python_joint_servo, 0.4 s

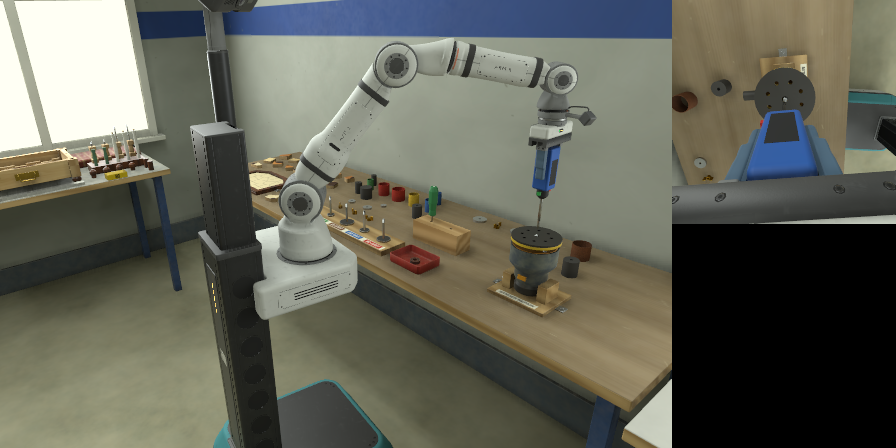R joints 34 31 71 0 77 48, 566 -340 1114, 1 -1 -100, -99 -15 -1, 42. Torso joints 485. Base. Camera -447 -1103 1484, 44 81 -39, 87 -49 -4
arm.servo_j([0.591, 0.539, 1.248, -0.001, 1.344, 0.834])
arm.gripper.move(0.042)
torso.move(0.485)
base.move(0.000, 0.000, 0.000)

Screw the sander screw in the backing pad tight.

arm.servo_j([0.593, 0.550, 1.284, -0.001, 1.296, 0.833])
arm.gripper.move(0.032)
